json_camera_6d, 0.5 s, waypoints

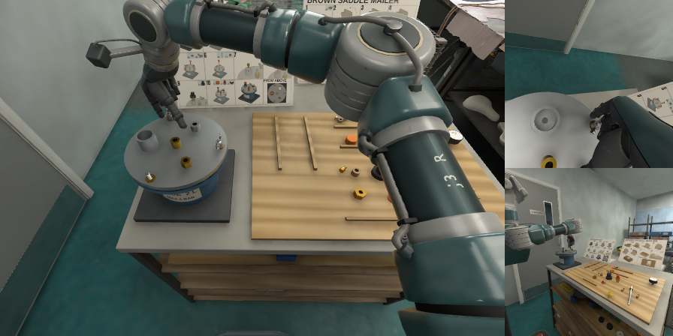R -190 -117 540, 20 74 64, -69 -35 63, 62, tips 15 -6 124, 15 99 126, 6 44 74, -10 40 66, -21 39 60. Base. Head 0 52. Camera 540, 0 -62 -79
{"arm": {"position": [-0.190, -0.117, 0.540], "rotation": [-0.694, 0.567, -0.445, -0.692, -0.354, 0.629], "gripper": 0.062, "thumb": [0.015, -0.006, 0.124], "index": [0.015, 0.099, 0.126], "middle": [0.006, 0.044, 0.074], "ring": [-0.010, 0.040, 0.066], "little": [-0.021, 0.039, 0.060]}, "base": [0.000, 0.000, 0.000], "head": [0.000, 0.901]}

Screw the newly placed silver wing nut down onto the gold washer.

{"arm": {"position": [-0.179, -0.130, 0.549], "rotation": [-0.691, 0.569, -0.446, -0.696, -0.356, 0.624], "gripper": 0.060, "thumb": [0.015, -0.005, 0.124], "index": [0.015, 0.098, 0.126], "middle": [0.006, 0.044, 0.073], "ring": [-0.010, 0.040, 0.066], "little": [-0.021, 0.039, 0.059]}, "base": [0.000, 0.000, 0.001], "head": [0.000, 0.901]}
